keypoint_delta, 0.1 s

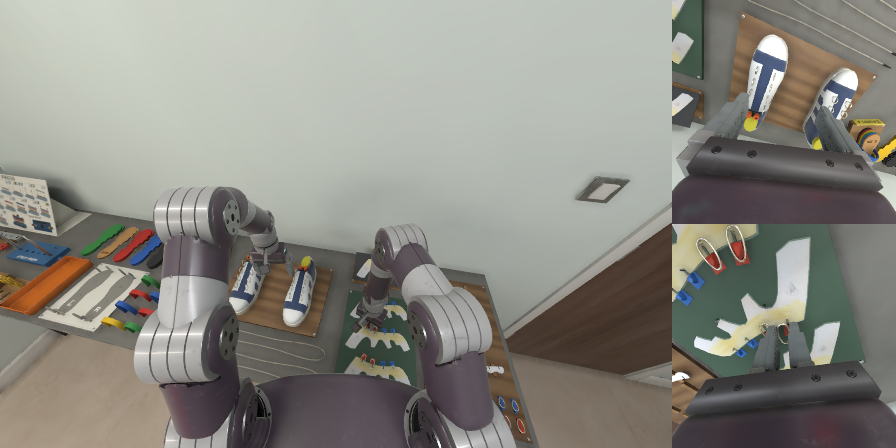R 122 845 343, 0 100 -1, -85 1 52, 18. L -203 634 433, 0 100 0, -100 0 2, 94. Base. Camera 884, 0 69 72, 100 0 0

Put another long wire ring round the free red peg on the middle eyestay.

R495509504495500504503499499 L500500500500500499500500500 B500500500
